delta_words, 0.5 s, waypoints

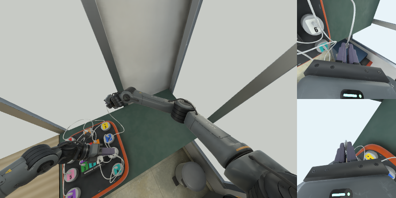R -297 617 397, -61 70 36, 65 71 -28, 10. L -205 616 76, 70 71 9, 69 -70 18, 10. Base. Camera 1671, 0 82 57, 100 0 0

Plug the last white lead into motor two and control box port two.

R left 20 near 21 tipnear 28 cw 22 tipleft 11 close 10 L left 82 down 1 near 5 tipaway 28 cw 3 tipleft 12 close 10 B500500500
